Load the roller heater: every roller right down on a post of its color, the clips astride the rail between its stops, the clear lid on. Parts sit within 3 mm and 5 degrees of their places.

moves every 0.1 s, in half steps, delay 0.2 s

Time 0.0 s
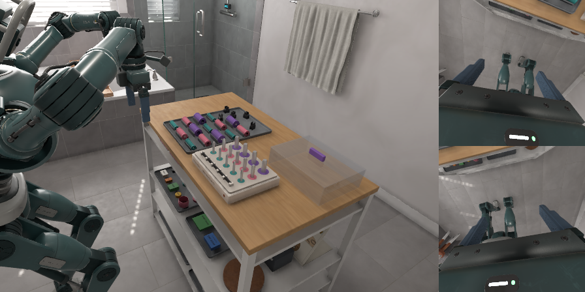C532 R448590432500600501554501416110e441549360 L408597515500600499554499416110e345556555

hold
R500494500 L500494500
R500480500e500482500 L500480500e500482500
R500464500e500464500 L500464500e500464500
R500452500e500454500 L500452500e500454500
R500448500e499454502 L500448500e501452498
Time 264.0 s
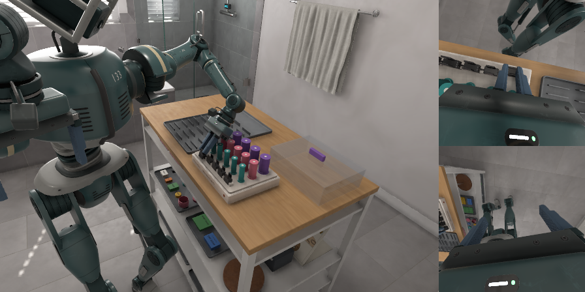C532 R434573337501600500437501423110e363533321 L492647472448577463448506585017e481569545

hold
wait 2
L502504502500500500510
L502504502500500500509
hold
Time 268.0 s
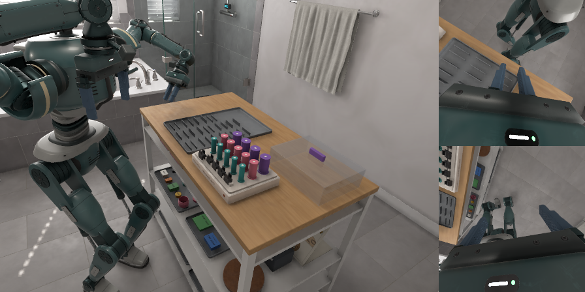C532 R439573407501600500468500405110e378533366 L445630554465576446421506561026e401567617

hold
hold
hold
hold
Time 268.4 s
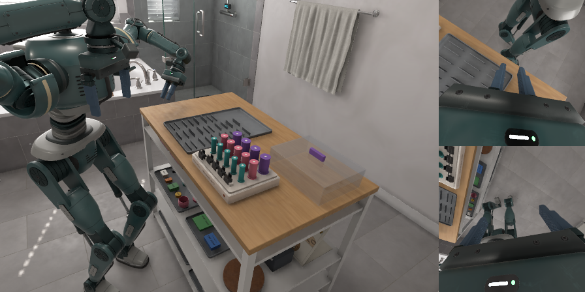C532 R439573408501600500469501405110e379533367 L445630554465576446421506560026e400567618

hold
hold
L503498497503496499508
L511498496503492497500
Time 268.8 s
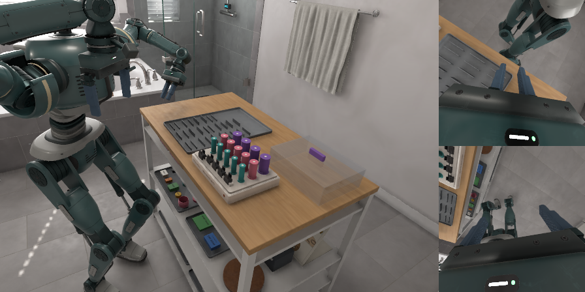C532 R439573408501600500469501405110e379533367 L445630554465576446421506560026e400567618

L519496491507484494500
L526494486511476494500
L533492480514472493500
L537492477515468491500
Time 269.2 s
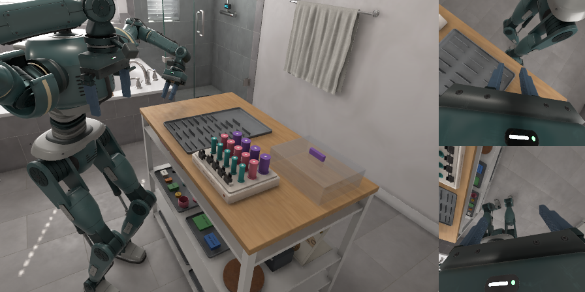C532 R439573408501600500469501405110e379533367 L447629553472579446416506553034e399567618

L539492476517466492500
L537492477516466494500
L538494475515466496500
L536494474514466498500
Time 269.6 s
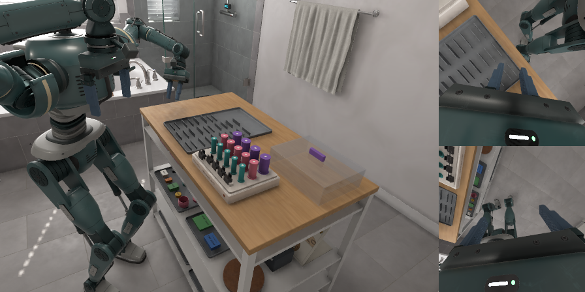C532 R439573408501600500469501405110e379533367 L455627548488587451406505533034e401567618

L534494474513464499500
L533496475513464499500
L534496474513466499500
L532496473513466501500
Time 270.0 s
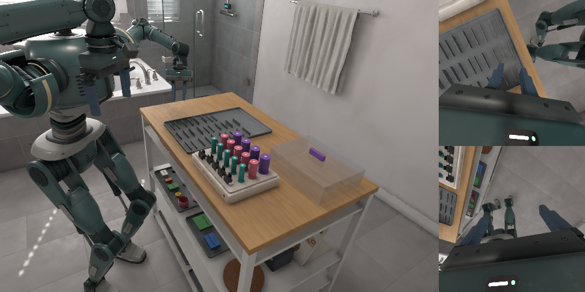C532 R439573408501600500469500405110e379533367 L463626542500591460400504508034e408567618

L531496470510464502500
L528498471510464502500
L528500471510466502500
L528500471507466503500
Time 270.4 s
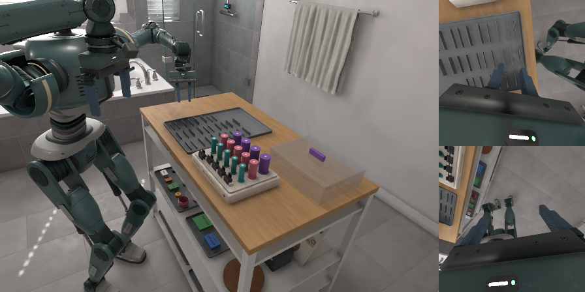C532 R439573408501600500469500405110e379533367 L469625536508595469402503483034e421571616

L527500470507466503500
L525500470507466503500
L524500467505466504500
L524502467505466504500
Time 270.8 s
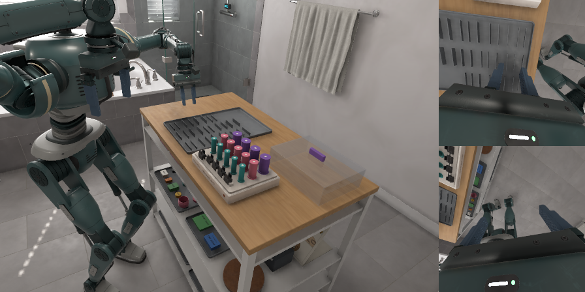C532 R439573408501600500469500405110e379533367 L475625530512597478409502459034e435576611

L524502467503466503500
L522502466503466503500e551506464
L520504465501466503500e546508462
L520504465502468501500e544512461
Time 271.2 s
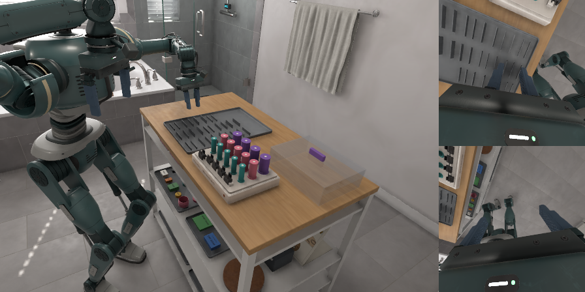C532 R439573408501600500469500405110e379533367 L480626523514598484422501437034e448580604

L518508464501468503500
L518506464499466502500
L517504464498466499500
L515506463498468499500
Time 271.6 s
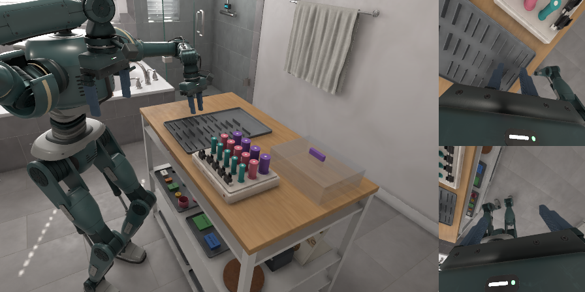C532 R439573408501600500469501405110e379533367 L485627515515598489440500420034e458582595

L516508461498466499500
L514508460499466497500
L511510461499468497500
L511510461497468497500
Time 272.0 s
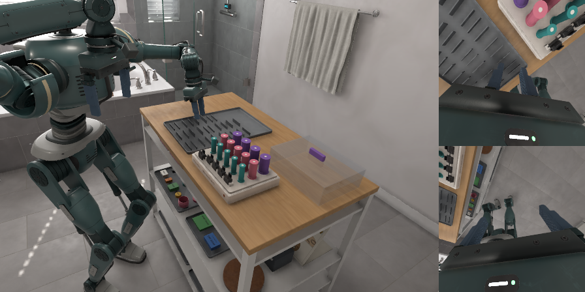C532 R439573408501600500469500405110e379533367 L488628507518598492462499408034e466585586

L511510461498466495500
L510510458499466493500
L509512456499468493500e523506449
L508512458499468493500
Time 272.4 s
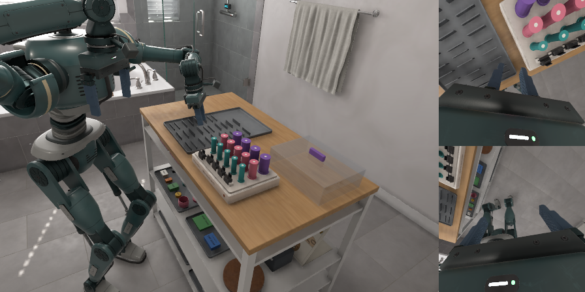C532 R439573408501600500469500405110e379533367 L490631497522597497489500401034e473588573

L508512458500466491500
L505514456500466491500
L505514456500468489500
L505514456502468490500
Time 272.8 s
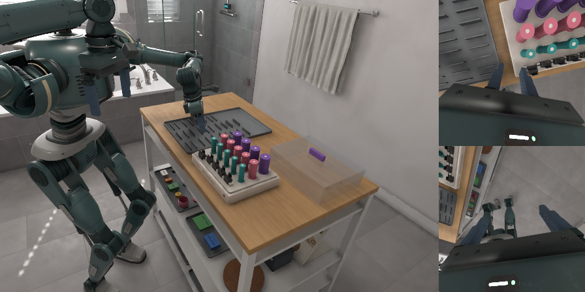C532 R439573408501600500469500405110e379533367 L492633489527596503511500401034e476589564

L503516455503468488500e512496431
L501516454503468488500e512480426
L501514459503470488500e508478429
L501512463504474491500e505480441
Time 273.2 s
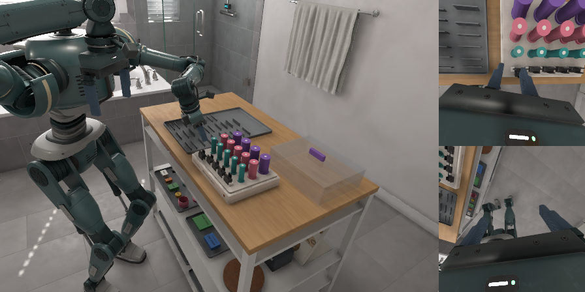C532 R439573408501600500469500405110e379533367 L493637479533594512535500406034e479591549

L501510474503482493500e502484457
L500506485502490495500e501486470
L501502494e500492489
Le501496498
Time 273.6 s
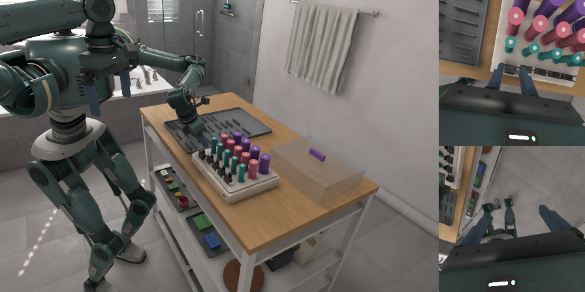C532 R439573408501600500469500405110e379533367 L493640472536591522551500414034e480586535

hold
hold
hold
hold
hold
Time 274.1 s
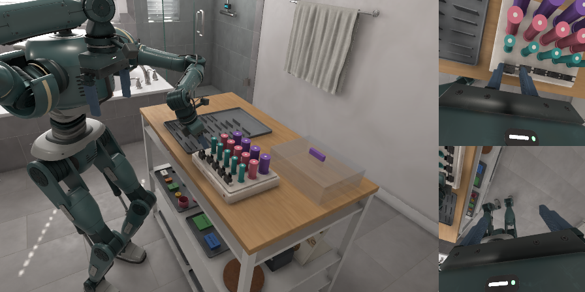C532 R439573408501600500469501405110e379533367 L493640472536591522551500414034e480586535

L496514500500498500500
L491528500500498500494
L494532499500498500500
L498528499
L498522499
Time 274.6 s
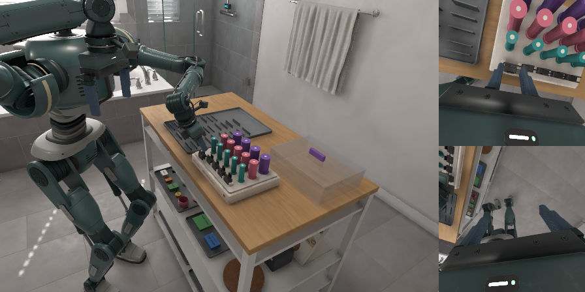C532 R439573408501600500469501405110e379533367 L492643472536591522552500414030e480587534

L498514499
hold
hold
hold
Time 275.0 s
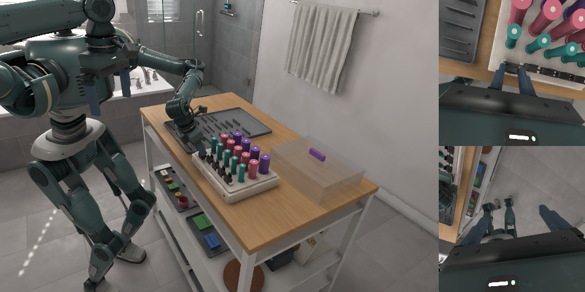C532 R439573408501600500469501405110e379533367 L492647472536591522552500415028e479590534

L500500500500500500472
hold
hold
hold
hold
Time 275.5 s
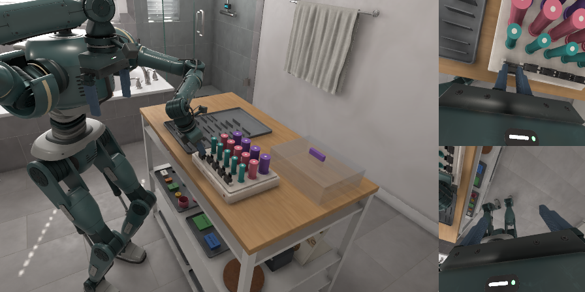C532 R439573408501600500469501405110e379533367 L492647472536591522552500415018e479590534

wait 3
L500486500
L502470501
L504454502e506468507
L505450504500502500500e508444506
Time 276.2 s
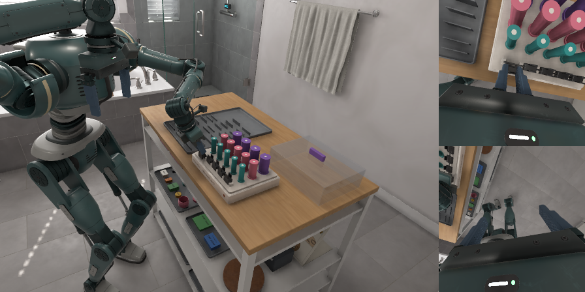C532 R439573408501600500469501405110e379533367 L492645472536591522552500415017e479590534

L512456508e507450510
L517472510500504500500
L512494508
L505510504
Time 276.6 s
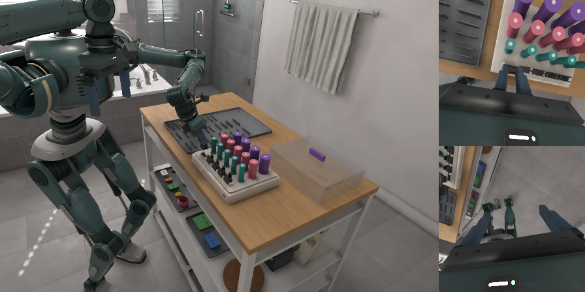C532 R439573408501600500469501405110e379533367 L494635473537591521551500414017e481580536

L499514502
L500510500
L500506500
hold
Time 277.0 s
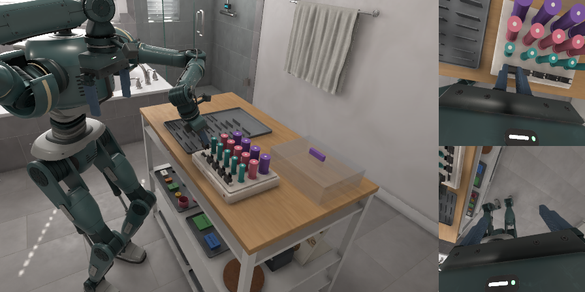C532 R439573408501600500469501405110e379533367 L494637474537591521550500413017e481581537

hold
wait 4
L499516497499500502500
L497530497498500504500
L499532497
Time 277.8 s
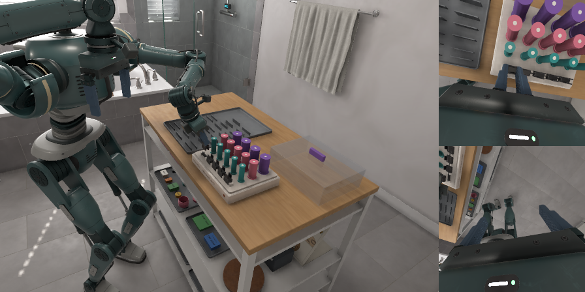C532 R439573408501600500469501405110e379533367 L494638474537591521550500413017e481581537

L501526498
L498524499
L498524499
L498528499
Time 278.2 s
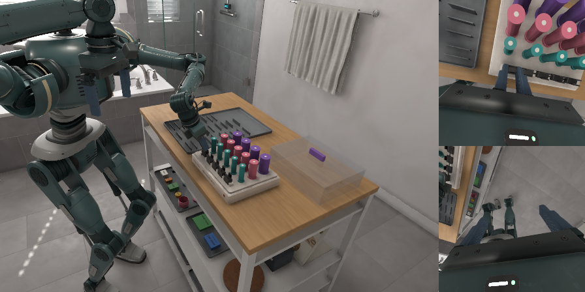C532 R439573408501600500469501405110e379533367 L494644473535591521550500414017e480585536

L498532499
L497526501
L499522502
hold
